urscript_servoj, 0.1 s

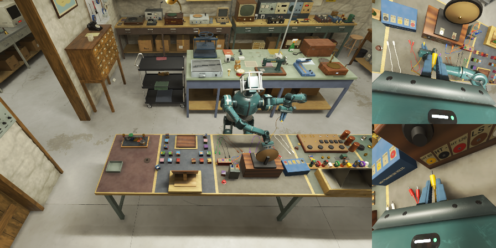R joints 84 -20 -117 73 -138 62 125, 477 208 854, 67 22 -71, -1 -95 -30, 11. L joints 141 56 -96 107 -65 93 57, 408 221 1265, 41 -17 -90, 0 -98 19, 11. Torso joints 394. Base. Camera 1689 -625 2500, -71 -1 -71, 0 100 -2
servoj([1.4748, -0.3410, -2.0504, 1.2767, -2.4114, 1.0765, 2.1815]) # right
rq_move(228) # right
servoj([2.4599, 0.9845, -1.6801, 1.8736, -1.1351, 1.6196, 0.9949]) # left
rq_move(228) # left
set_torso([0.394])
set_base([0.000, 0.000, 0.0000])

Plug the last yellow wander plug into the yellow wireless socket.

servoj([1.4661, -0.3458, -2.0547, 1.2521, -2.4108, 1.0623, 2.1714]) # right
rq_move(255) # right
servoj([2.4565, 0.9847, -1.6813, 1.8677, -1.1307, 1.6237, 0.9942]) # left
rq_move(255) # left
set_base([0.000, 0.000, -0.0002])
